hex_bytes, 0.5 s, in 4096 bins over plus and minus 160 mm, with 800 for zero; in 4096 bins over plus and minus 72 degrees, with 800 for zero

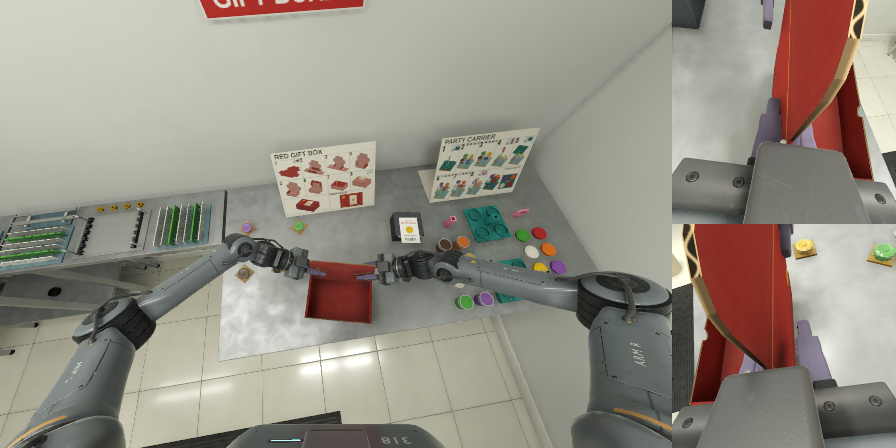R 86 772 162, -85 53 0, 0 0 100, 27. L -48 774 168, 84 53 -13, -15 -1 -99, 10. Base. Head 0 66. Camera 1807, 0 91 41, 100 0 0

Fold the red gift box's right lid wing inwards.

8147C0822800800800CBD800800800800800800FFF800800800800800
